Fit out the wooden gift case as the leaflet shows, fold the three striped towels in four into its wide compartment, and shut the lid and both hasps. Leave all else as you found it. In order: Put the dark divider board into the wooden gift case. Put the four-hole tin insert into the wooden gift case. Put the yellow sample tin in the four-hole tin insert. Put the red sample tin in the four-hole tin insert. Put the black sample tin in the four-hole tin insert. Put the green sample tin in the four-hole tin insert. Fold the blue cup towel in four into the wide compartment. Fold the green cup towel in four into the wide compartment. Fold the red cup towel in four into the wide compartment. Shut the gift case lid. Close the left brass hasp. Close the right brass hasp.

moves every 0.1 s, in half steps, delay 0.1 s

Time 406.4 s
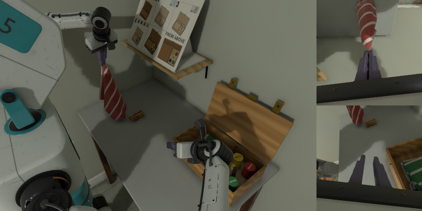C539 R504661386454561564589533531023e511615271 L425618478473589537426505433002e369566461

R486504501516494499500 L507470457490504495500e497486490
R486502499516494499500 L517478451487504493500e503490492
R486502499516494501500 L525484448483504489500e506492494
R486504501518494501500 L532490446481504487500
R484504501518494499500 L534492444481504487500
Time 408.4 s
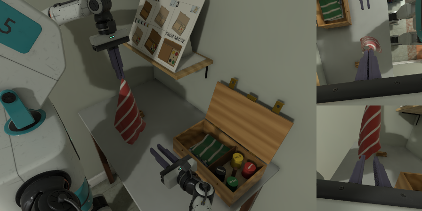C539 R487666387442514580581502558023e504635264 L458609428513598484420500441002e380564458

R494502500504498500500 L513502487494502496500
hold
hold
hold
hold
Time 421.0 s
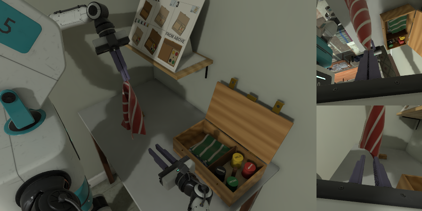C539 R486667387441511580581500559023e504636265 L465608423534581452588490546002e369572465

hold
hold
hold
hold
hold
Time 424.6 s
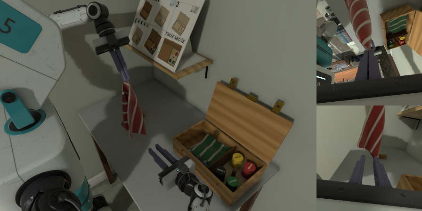C539 R486667387441511580581500559023e504636265 L465608423534581452588490546002e369572465

hold
hold
hold
hold
hold
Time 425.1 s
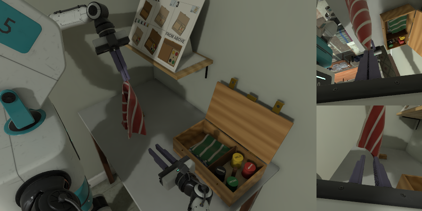C539 R486667387441511580581500559023e504636265 L465608423534581452588490546002e369572465

hold
hold
hold
hold
hold
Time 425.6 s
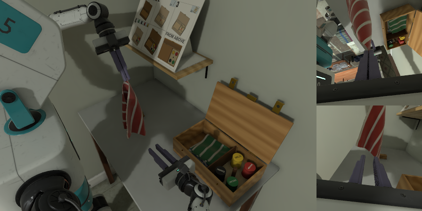C539 R486667387441511580581500559023e504636265 L465608423534581452588490546002e369572465

hold
hold
hold
hold
hold
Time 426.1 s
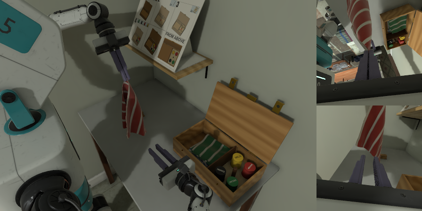C539 R486667387441511580581500559023e504636265 L465608423534581452588490546002e369572465

hold
hold
hold
hold
R496500500500502500500
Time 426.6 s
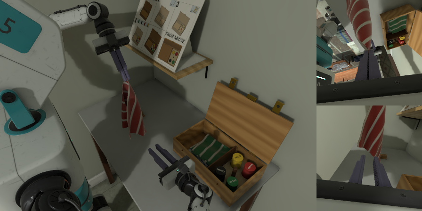C539 R486667387441511580581500559023e504636265 L465608423534581452588490546002e369572465

R492498501500504500500
R486496501498508500500
R478496501496510498500
R472496500496512498500
R470494500496514498500
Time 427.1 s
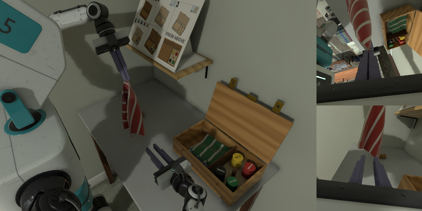C539 R483666387446512583584500554023e502635262 L465608423534581452588490546002e369572465

R470494502496514496500
R470494502496514496500
R470494502496514498500
R468494500494514498500
R468494502494512498500
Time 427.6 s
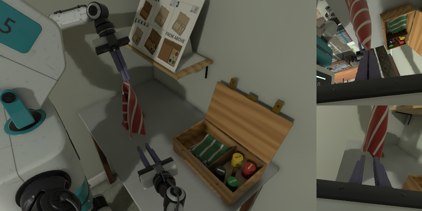C539 R474664388458517589591500542023e499632255 L465608423534581452588490546002e369572465

R472494504496512498500
R474498506496512498500
R477498512498510498500
R479502519
R484506525498502500500
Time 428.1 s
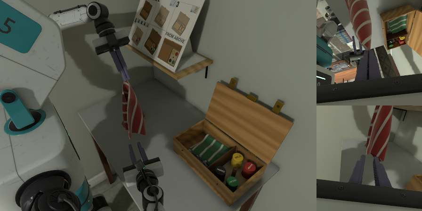C539 R467663389469521593595500531023e500629255 L465608423534581452588490546002e369572465

R490506527
R491506523
R495506516
R497502510
R498500506
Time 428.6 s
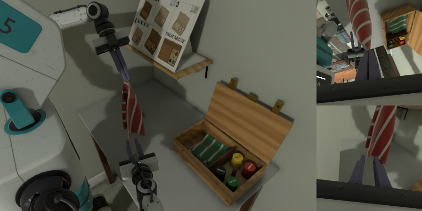C539 R463665396470522593595500530023e505631263 L465608423534581452588490546002e369572465

hold
hold
hold
R500500502
R498502506
R495504512
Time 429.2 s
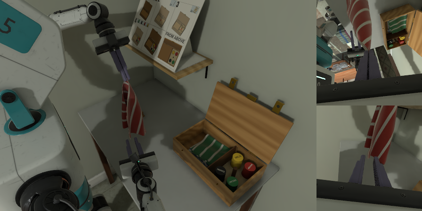C539 R463665397470522593595500531023e505631264 L465608423534581452588490546002e369572465

R493504516
R491504521
R493506522
R491506521
R493504516
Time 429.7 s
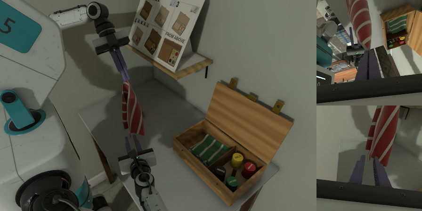C539 R461666402470522593595500531023e508633271 L465608423534581452588490546002e369572465

R497502512
R497502508
hold
hold
hold
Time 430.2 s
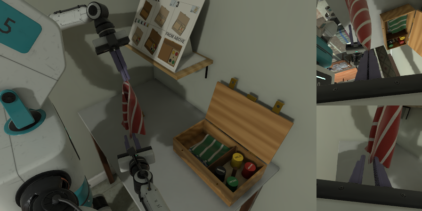C539 R460667404470522593595500530023e509634275 L465608423534581452588490546002e369572465

R500500500500500500477
hold
hold
hold
hold
hold
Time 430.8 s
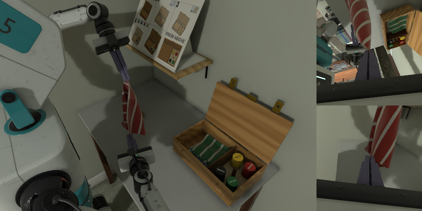C539 R460667404470522593595500530002e509634275 L465608423534581452588490546002e369572465

hold
hold
hold
hold
hold
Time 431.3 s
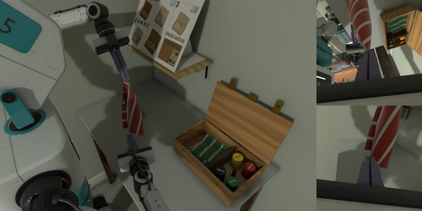C539 R460667404470522593595500531002e509634275 L465608423534581452588490546002e369572465

hold
hold
hold
hold
hold
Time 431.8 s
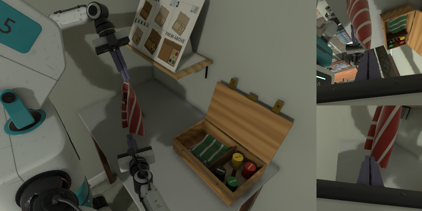C539 R460667404470522593595500531002e509634275 L465608423534581452588490546002e369572465

hold
hold
hold
hold
hold
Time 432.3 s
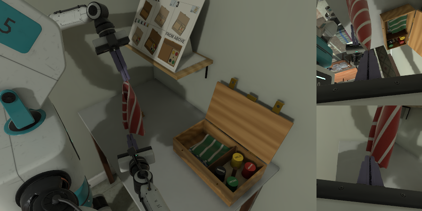C539 R460667404470522593595500531002e509634275 L465608423534581452588490546002e369572465

hold
hold
hold
hold
hold
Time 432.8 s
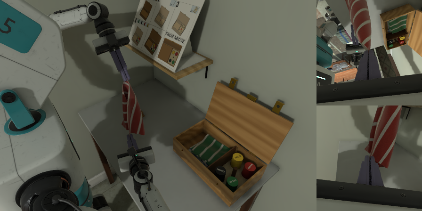C539 R460667404470522593595500530002e509634275 L465608423534581452588490546002e369572465

hold
hold
hold
hold
hold
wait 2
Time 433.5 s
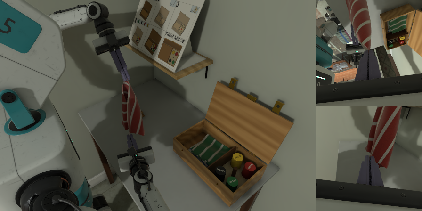C539 R460667404470522593595500530002e509634275 L465608423534581452588490546002e369572465

hold
hold
hold
hold
hold
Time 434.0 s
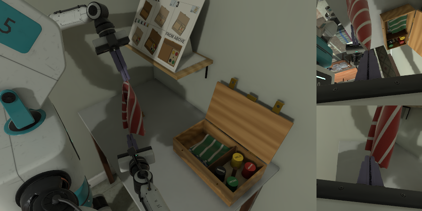C539 R460667404470522593595500530002e509634275 L465608423534581452588490546002e369572465

hold
hold
hold
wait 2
R504498496498498498500 L500502498502502500500
R507494491496496496500 L498502498504504498500
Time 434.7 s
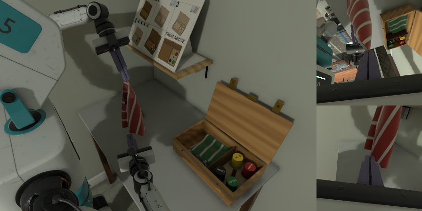C539 R460667404470522593595500530002e509634275 L465608423534581452588490546002e369572465

R513490487492492497500 L496504496506510496500
R519488481490488495500 L494506496510514495500
R526486476486484493500 L494510496512518493500
R528484472484484493500 L494510494512520493500
R530482470484484493500 L492510495514522493500
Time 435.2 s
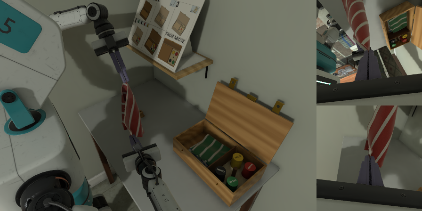C539 R464664400463531588592498539002e512618274 L463609422532583454592483535002e370572465

R530482470484482493500 L492510495513522491500
R530480468481482491500 L492510495513522491500
R528480468481484489500 L492512495514524493500
R524480466479488489500 L491514493514524493500
R522480464477490487500 L491514493514524493500
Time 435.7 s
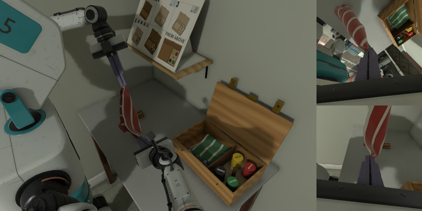C539 R473658391454547575585499553002e510596272 L461612420529586459596473512002e371573465

R518478465475492484500e478434497 L487514491514524493500
R516476463473496484500e476444496 L487516491514524495500
R513476461473498484500e474446496 L487516491514526495500
R515474461473498482500e474452498 L487516491514526495500
R515474461473496482500e478460499 L487516491512526493500
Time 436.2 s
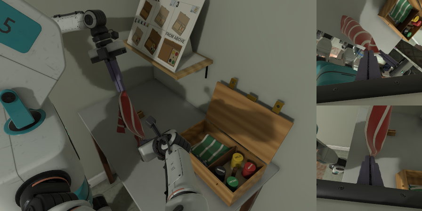C539 R478652381459569560582500557002e503579270 L458617418525590464594468485002e372573465

R515474461473496482500e480468501 L487518489512526493500
R514474465473498482500e484470505 L489518491514526495500e502496496
R512476467475498482500e487472511 L489516491514526495500
R510476469475498482500e489470519 L489516491512526495500
R508478473473498482500e492472525 L489518491510526495500
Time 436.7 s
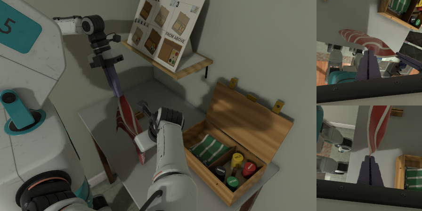C539 R482645371472588539581499558002e498570271 L455621415522593470585467459002e372573465

R505478478473498484500e494472532 L489518491510526497500
R503478480475500484500e494474534 L489518491512528497500
R505478482475500482500e494474536 L489518491512528495500
R505480480475500482500e495476538 L489518493510526495500
R503482482477500485500e490476537 L492516495508524497500
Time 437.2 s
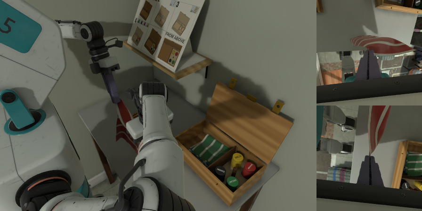C539 R484638364489598516581499559002e496563279 L452627412518595474570469435002e374573465

R503484486481498487500e494482532 L491514493508520497500
R501488490485498491500e500492524 L494510494506514498500
R502492494492500495500e503498516 L496504496504510498500
Re502502506
L500500500
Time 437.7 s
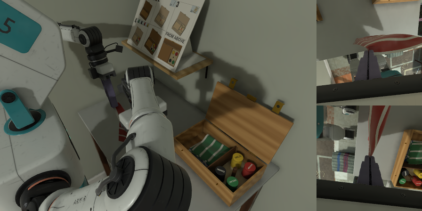C539 R485634361500600501581500559002e495559286 L450630411516596477557472423002e376574465

hold
hold
hold
hold
hold
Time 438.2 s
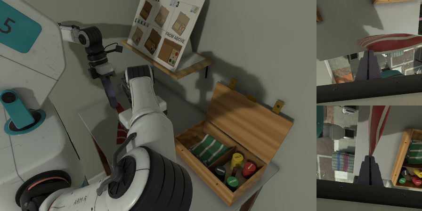C539 R485634361500600501581500559002e495559286 L450630411516596478557472422002e376574465

hold
hold
hold
hold
hold
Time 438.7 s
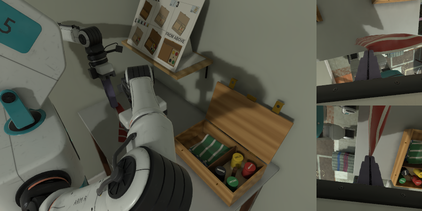C539 R485634361500600501581500559002e495559286 L450630411516596478557472422002e376574465

hold
hold
hold
hold
hold
R498504496 L498504498
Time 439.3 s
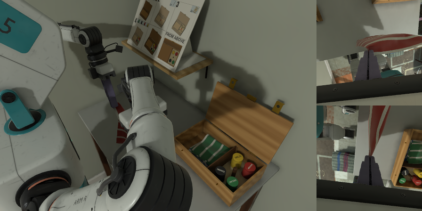C539 R485634361500600501581500559002e495559286 L450630411516596478557472422002e376574465

R496508494 L496508496
R493514492 L494514496
R495518492498500500500 L492518499
R502520496 L498520502
R506522502 L506522506
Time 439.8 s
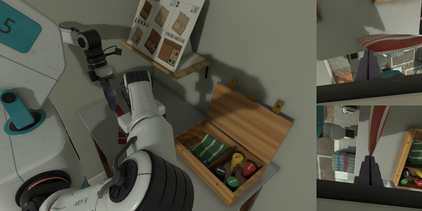C539 R484637359500600500581500559002e495560285 L449633410516596478557472422002e375575466

R517522509 L515522511
R525518516 L523518519502502500500
R529516520 L528516522
R529516520 L530516522
R529518520 L529516520
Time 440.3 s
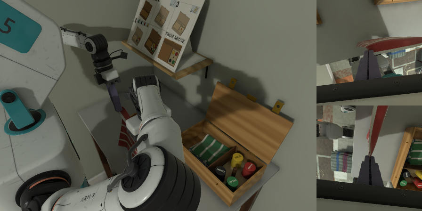C539 R489642362499600500581501559002e498562289 L453638414516596478556473422002e378577467

R529516520e505504520 L529516520
R529518520 L530518522e516504499
R529520520 L527520520e516504499
R527522518 L527520518e516508501
R525522518 L525524518e516510501
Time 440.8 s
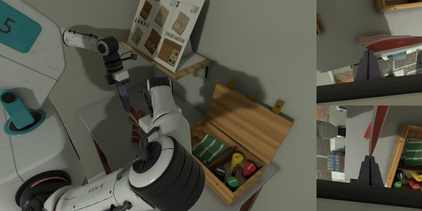C539 R497647368499600500581501559002e500565295 L461643420516596478556473422002e383580467

R523526519 L523526519
R523528517 L523528517
R523528517 L523528517
R523528515 L523528517
R523526515 L523528517
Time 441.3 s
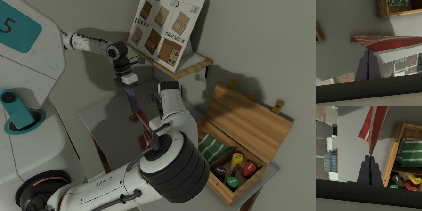C539 R503655373499600500581501559002e503568300 L468650425516596478556473422002e388583468

R523526517 L523528517
R523528517 L523526517
R523528517 L523526517
R523528517 L523528517
R523528517 L521528517
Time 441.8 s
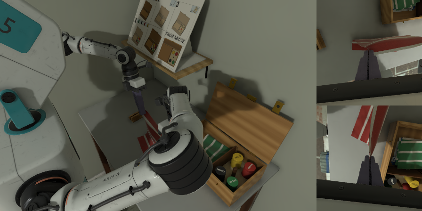C539 R510662378499600500581501559002e506573306 L474658429516596478556473422002e393587468

R523528517 L521528517e516510497
R523528515 L523528515e518508495
R521524513 L521524515
R517520513e511526509 L517520513
R511516509e510524505 L513514509
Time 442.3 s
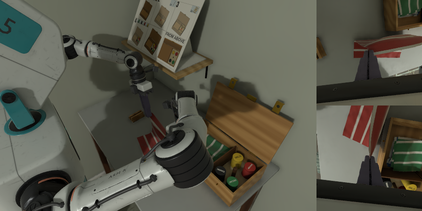C539 R516670382499600500581501559002e508578311 L480665433516596478556473422002e397591467

R508510503 L508508505
R504504502 L502504502
R502500502500498498500 L500502502
R500500500
L500500500
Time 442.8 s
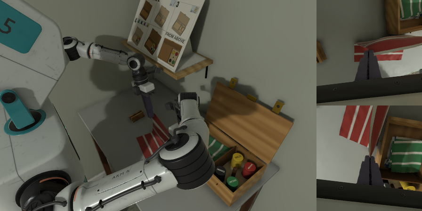C539 R518672383500600500581500559002e509582312 L482668435516596478556473422002e399592467

hold
hold
R498500500502502498500 L500500502
R496502500504504496500 L502502504500502498500
R494502502505506492500 L505506508502506498500
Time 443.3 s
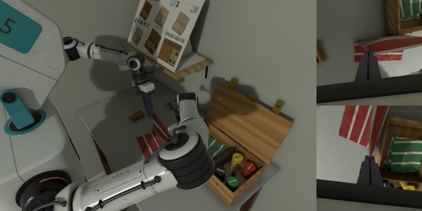C539 R518672383501600501581498558002e509581312 L482668435516596478556473422002e399592467

R490504505507510486500 L507510510502510496500
R488506503509512481500e493484492 L509512511504512494500
R486506503511514477500e497490490 L509512515503514492500
R484506503513516477500e496490494 L509514517503514492500
R482506503513516477500e494488502 L509516515503514492500
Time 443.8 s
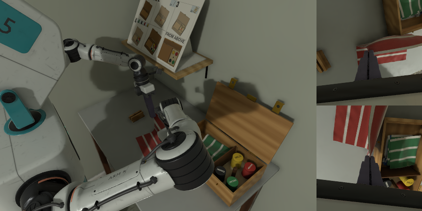C539 R514674384518598508585480548002e508578310 L484671438519596478546472416002e399595468

R480508501513512481500e498498504 L505516512504512494500
R478512497511510485500e502504504 L496518506504510494500
R474518494505508490500e501504512 L486522499502508496500
R469520490502506494500 L476522494
R467524488502504496500 L469524490
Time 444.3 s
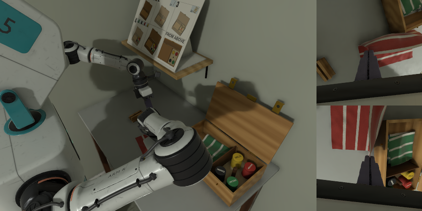C539 R508677383533593514585464537002e508577312 L483676440522595479536472411002e397598469

R467526486 L467526486
R467526486 L467526486
R469526488 L469526488
R473526488 L473526490
R477526489 L475526490e484502505
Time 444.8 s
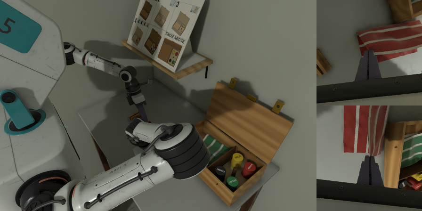C539 R499684380535593515585462536002e508579316 L475683437522595479536472411002e391600472

R479524491 L477526491
R479524491 L481524491
R481524491 L482526493
R482524493 L482524493
R484522493 L484524493
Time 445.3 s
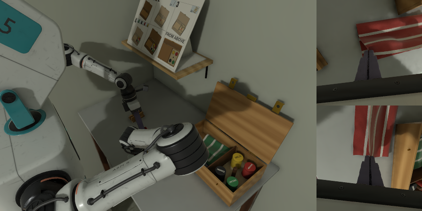C539 R494691377535593515585462536002e508583320 L469690434522595479536472411002e387602473

R486520495e499508516 L486522493
R488520495 L488520495
R488518495 L490518497
R492514497 L492516497
R494512496 L492514497
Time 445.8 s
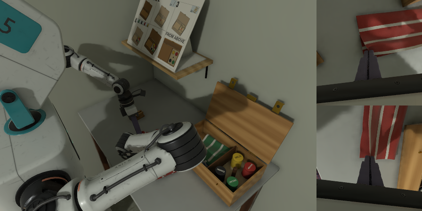C539 R490697376535593515585462536002e508587324 L466696433522595479536472411002e386604473

R494510498 L494512498
R496508498 L496508498
hold
hold
R500500500 L500500500
R498502500 L498502500
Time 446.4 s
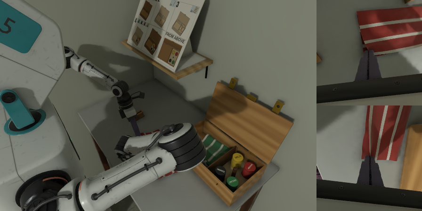C539 R489699375535593515585462536002e509589326 L464698432522595479536472411002e385605474

R498504500 L498504498
R498504500 L498506498
R498504498 L498506498
R498504498 L498506500500502498500
R498504500 L498504500
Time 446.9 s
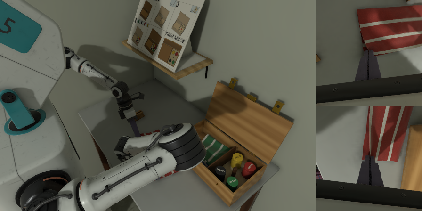C539 R488700375534593515586463536002e509590326 L464700432522595479536472411002e385606474

R498504500 L498504500
L498502500
hold
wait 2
R500498500500500500524 L500500500500500500524
hold
